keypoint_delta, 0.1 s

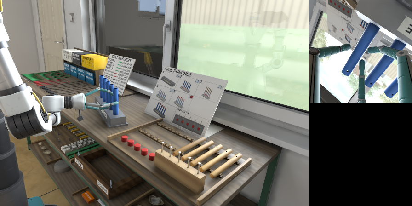R -186 384 1072, 93 5 36, -36 1 93, 41, tips 0 -33 199, 18 15 197, -18 15 197. Base. Camera 509, 1 34 94, 100 -4 0

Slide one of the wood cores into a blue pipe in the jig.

R499499500504501490496501509i509501501m492501502 B500500500
